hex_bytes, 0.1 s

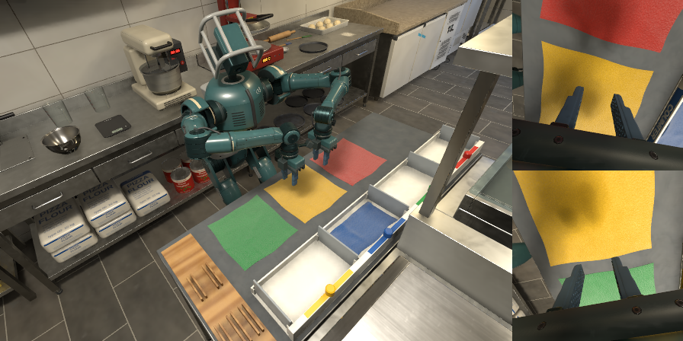R 62 750 801, 0 100 -1, 64 0 -77, 40. L 198 753 910, 0 100 0, 63 0 -77, 40. Base. Camera 876, -6 65 75, 100 9 0

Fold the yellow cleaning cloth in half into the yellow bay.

8007FF826800800800A258007FF826800800800A25800800800
